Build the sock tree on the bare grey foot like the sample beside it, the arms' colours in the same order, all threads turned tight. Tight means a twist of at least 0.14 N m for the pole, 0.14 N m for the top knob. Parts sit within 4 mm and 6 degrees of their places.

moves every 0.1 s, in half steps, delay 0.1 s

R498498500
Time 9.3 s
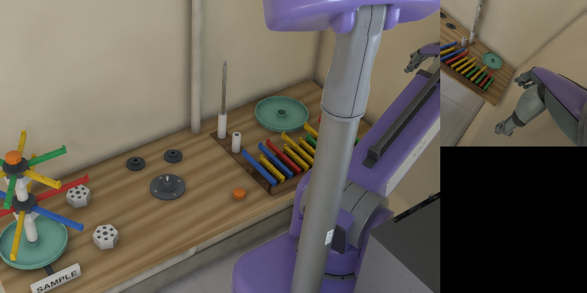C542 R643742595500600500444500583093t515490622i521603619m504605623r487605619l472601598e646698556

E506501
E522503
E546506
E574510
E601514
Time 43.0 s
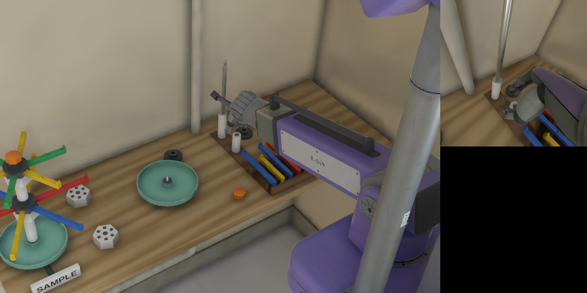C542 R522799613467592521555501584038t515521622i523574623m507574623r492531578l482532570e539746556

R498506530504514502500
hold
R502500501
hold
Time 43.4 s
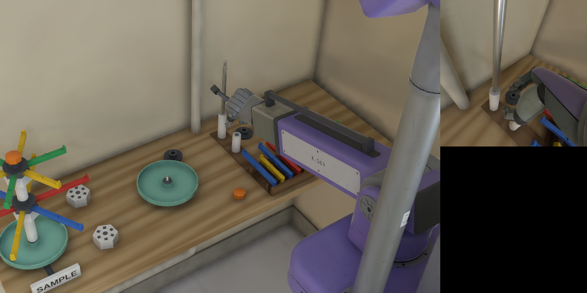C542 R522800619467591526562500579038t515521622i523574623m507574623r492532578l482532570e537749562

hold
hold
hold
R501500498
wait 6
R493500506t500503500i500497500m500499500
R484502511t501508498i500494499m500496499r500499498l500500499
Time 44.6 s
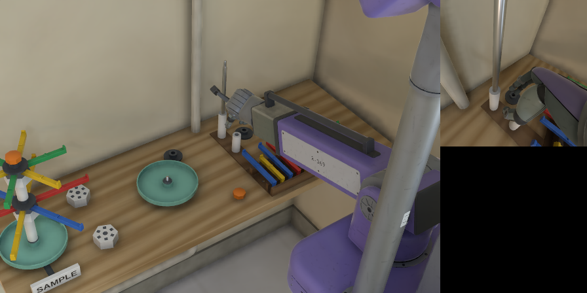C542 R522800619467591526562500579038t515521622i523574623m507574623r492532578l482532570e537749562

R480504515t500503500i500497500m500498500r499500500l500500501
R479504517t500499500i501500500l500500501
R479504517i500502500
R480504515t500498500i500501500
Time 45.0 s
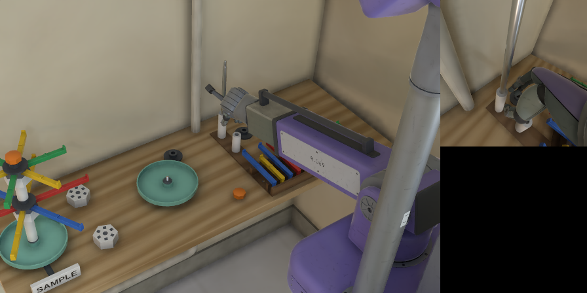C542 R518801622467591526562500579031t515525622i524570623m507571623r491531578l482532570e533750565

R484504512501500503500r500500499
R489502510503500503500
R496500505
hold
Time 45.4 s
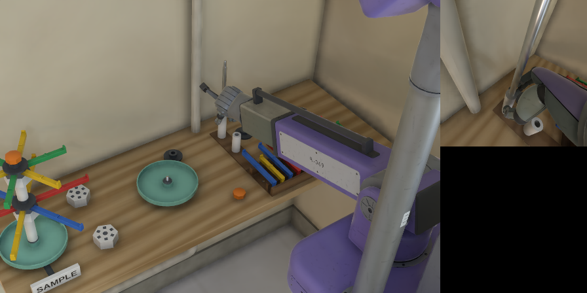C542 R514802625466590527562500579033t515523622i524571623m507572623r491532578l481532571e530751568

hold
Rt500503500i500496500m500496500
R502498501498500499500t500505500i500495500m500495500
Ri500495500m500495500
Rt500504500i500495500m500495500
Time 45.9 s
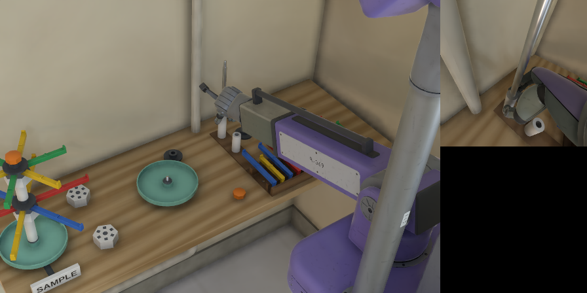C542 R514802625466590527562500579028t515525622i524569623m507569623r491532578l481532571e530751568

R501498498t500504500i500495500m500495500
Rt500504500i500494499m500495500
Rt500499500i500497500m500499500
Rt500510497i499495499m499495498r500499498l501500499
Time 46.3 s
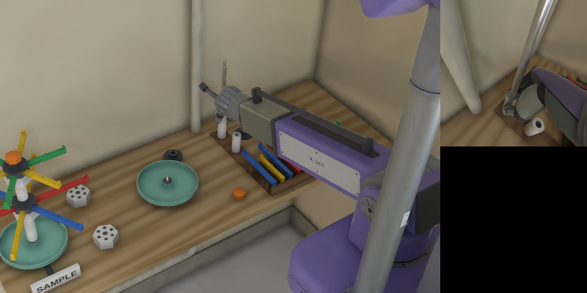C542 R514802625466590526562500579021t515528622i524563623m507564623r491532578l481532571e530751568

R501494498500498500500t502521492i498492498m499491496r501499496l502499496
R499466497500496500500t503529488i498487496m499487494
R495438491500490500500r500499496l502499496
R481444469500464500500i498487496m500487494r500499496l502500496
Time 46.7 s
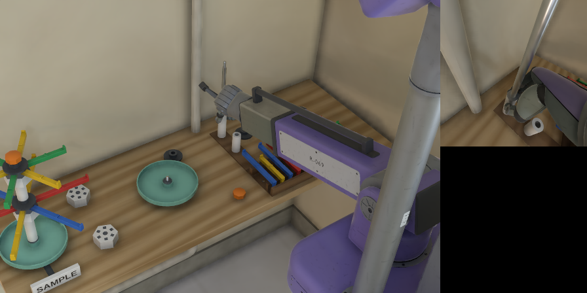C542 R514800625466591526561500579018t515530622i523562623m506563623r492531576l483531567e530749568

R465470445500436500500r500499496l501500496
R457486435500422500500r500499496l501499496
R454488431502420501500r500499496l501499496
R455488434501420503500r500499496
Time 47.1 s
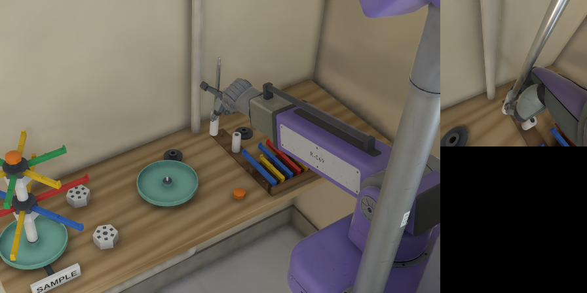C542 R507792615460591511527500596017t515530622i523562622m507563623r492530572l483531562e536742561

R453488433499418502500r500499496l500500498
R452488435499418502500r500499496l500501498
R449488433499418502500
R449488433499418502500r500500496l500501499
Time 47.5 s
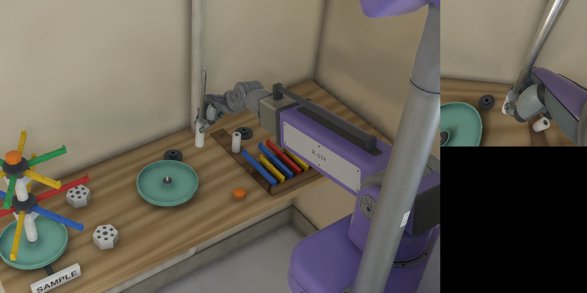C542 R497790600461591487470500595017t515530622i523562622m507563623r492528568l483530559e541741560

R449488433499420502500
R449488433498420504500
R448488431497418503500
R450488431497420501500
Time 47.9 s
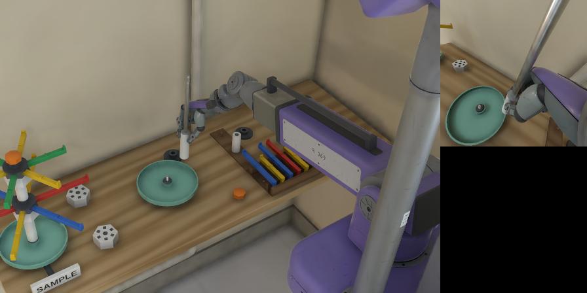C542 R486788585474591468423500564017t515530622i523562622m507563623r492528565l483531557e536739565

R452492437497426501500
R463506451497442501500
R477520468497462501500
R491516485500482500500
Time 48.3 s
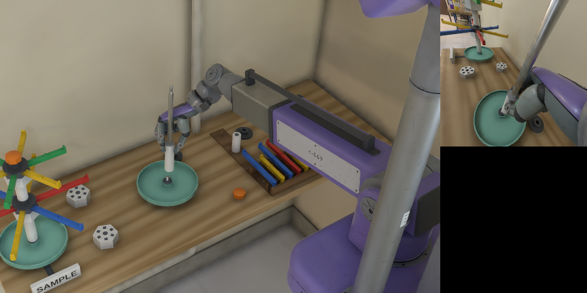C542 R477788572493591459401500517017t515530622i523562622m507563623r492528565l483531557e523739571

R498504495500494500500
hold
R503498499
hold
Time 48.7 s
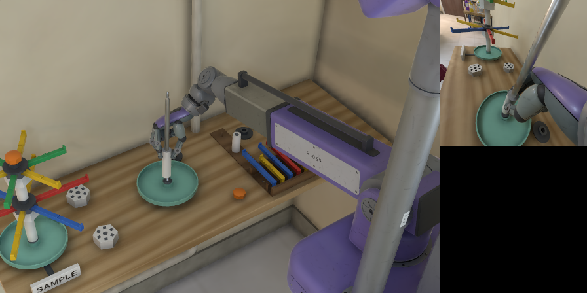C542 R475790570496591458400500509017t515530622i523562622m507563623r492528565l483531557e520741572

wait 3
R504500500503500497500
R505502498509500495500
hold
R501500498
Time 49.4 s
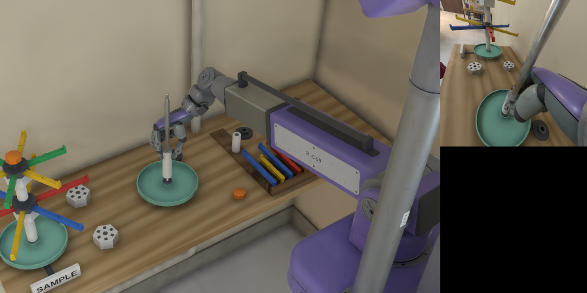C542 R476791570498592460400502509017t515530622i523562622m507563623r492528565l483531557e520741571

R500504500
R500506500
R500504500
R502502501
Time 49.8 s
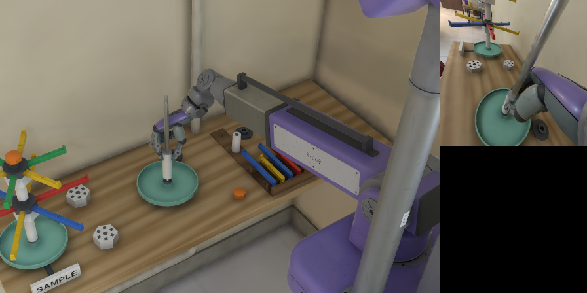C542 R476792570498592461400502509017t515530622i523562622m507563623r492528565l483531557e520742571

R503500499
hold
hold
hold
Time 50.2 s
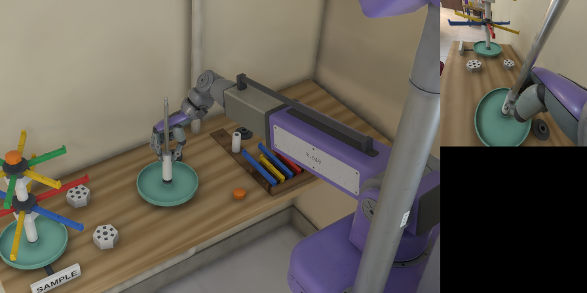C542 R475793570498592461400502509017t515530622i523562622m507563623r492528565l483531557e519743571

hold
hold
R502496501
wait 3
R503500499501500498500
R503504499
R503506499
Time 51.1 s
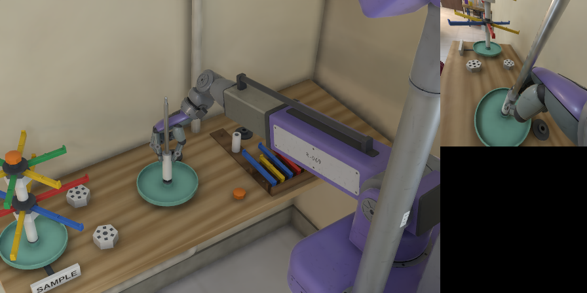C542 R476793570499592461400503509017t515530622i523562622m507563623r492528565l483531557e519743571

R503504499500502500500
R504498500500516500500
R506498501500532500500
R506498501502546501500
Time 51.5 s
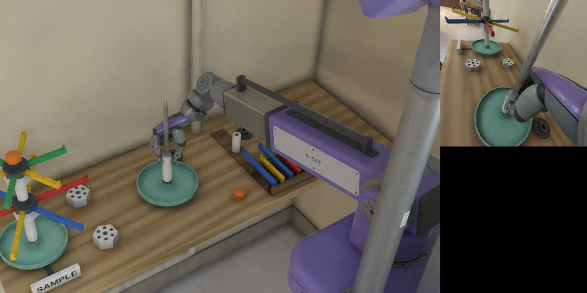C542 R476794570498592461401503514017t515530622i523562623m507563623r492528565l483531557e520743569

R506498501502554501500
R507498499500562500500
R507498499500564500500
R507498499500564500500
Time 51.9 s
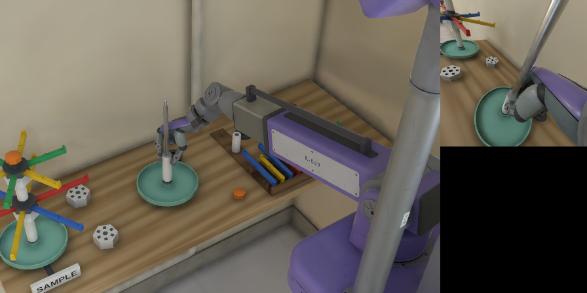C542 R476794570483592465413503549017t515530622i523562623m507563623r492528565l483531557e525743558

R505498498500560500500
R505498498502552501500
R504498500502540501500
R504498500500524500500
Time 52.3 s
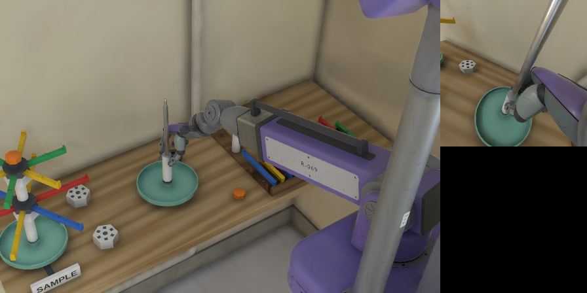C542 R476794570470592476441503581017t515530622i523562623m507563623r492528565l483531557e527743544

R504498502
hold
hold
R502498501
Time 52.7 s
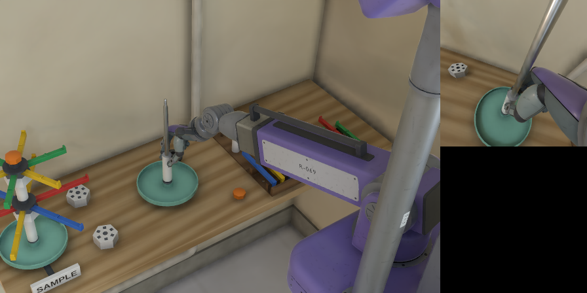C542 R476794570468592479450502587017t516530622i523562623m507563623r492528565l483531557e526743541

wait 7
Rt503519493i499491498m499490496
Rt501506498i500497499m500497499r500500499
Rt500499500i500501500m500501500r500500501
Rr499500500
Ri499501500m500501500r500500499
Rt500500499i500501500m500501500r500500499
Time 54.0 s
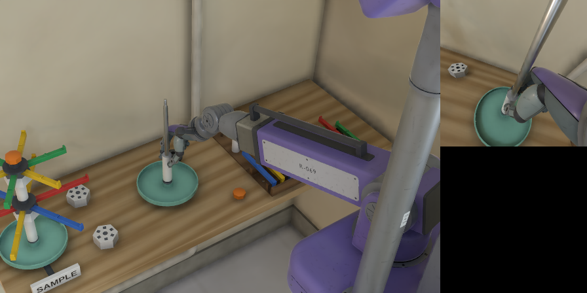C542 R476794570468592479450503587022t516527622i523564623m507564623r492528565l483531557e526742541

Rt500497500i500503500m500504500
Rt500494500i500507500m500507500r500500503l500500502
Rt500495500l500500508
Rt500498500r499502509l500500506
R503498499499500502500l500501509
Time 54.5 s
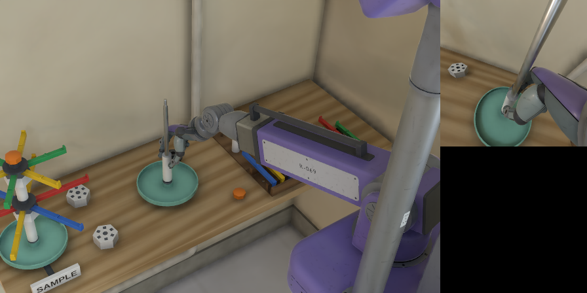C542 R476794570468592479450503587033t515522622i523570623m507571623r492528569l483531561e526742541

R504500500496500509500r499501505l500501506
R508502506492500518500r500501503l500501506
R517504525488500527500r500501502l500501502
R516502538489500530500r500501502l500501502
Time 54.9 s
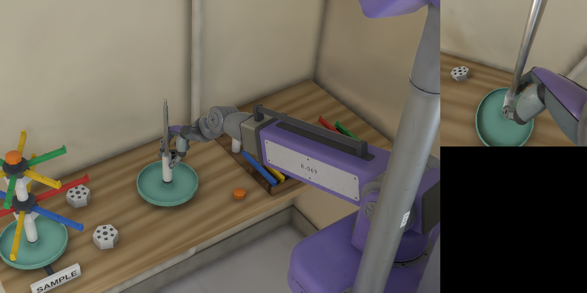C542 R477795571460588475450502587033t516523622i523571623m507572623r491530577l482531568e529744542

R499500522494500519500l500501502
R479498493
R467498481499500502500t501503500
R468500475t504505500l500500501
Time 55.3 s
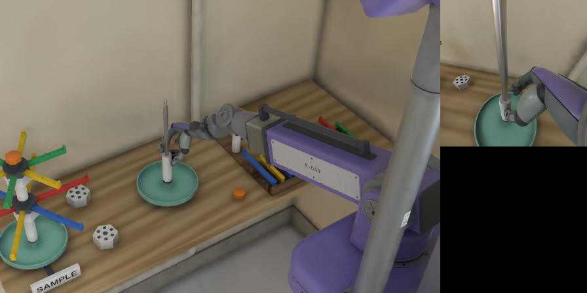C542 R475794573451582471450500586038t511518622i523571623m507572623r491531578l482532570e533748547

R490500458t506509500
R518498449t504510499
R536498472t501503500
R541498505t499499500
